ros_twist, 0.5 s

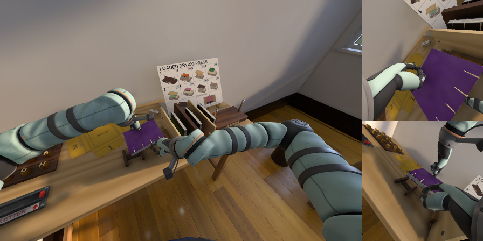R 431 17 908, 4 19 -98, 84 53 14, 0, tips 27 66 80, 24 90 103, 5 34 53. L 521 112 939, -17 -3 -99, -97 -19 17, 0, tips 28 -65 80, 24 -94 101, 5 -34 54. Base. Head -8 32. Camera 183 -12 1317, 72 -12 -68, -14 -99 3

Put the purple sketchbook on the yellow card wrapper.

right_twist: {linear: {x: 0.000, y: 0.000, z: 0.000}, angular: {x: 0.00, y: 0.00, z: 0.00}}
right_gripper: {position: 0.000}
right_thumb: {thumb_x: 0.000, thumb_y: 0.000, thumb_z: 0.000}
right_index: {index_x: 0.001, index_y: 0.007, index_z: -0.002}
right_middle: {middle_x: 0.000, middle_y: 0.000, middle_z: 0.000}
left_twist: {linear: {x: 0.000, y: 0.000, z: 0.000}, angular: {x: 0.00, y: 0.00, z: 0.00}}
left_gripper: {position: 0.000}
left_thumb: {thumb_x: 0.000, thumb_y: 0.000, thumb_z: 0.000}
left_index: {index_x: 0.000, index_y: 0.002, index_z: 0.000}
left_middle: {middle_x: 0.000, middle_y: 0.000, middle_z: 0.000}
cmd_vel: {linear: {x: 0.006, y: 0.003}, angular: {z: 0.031}}
head: {pan: 0.00, tilt: 0.00}
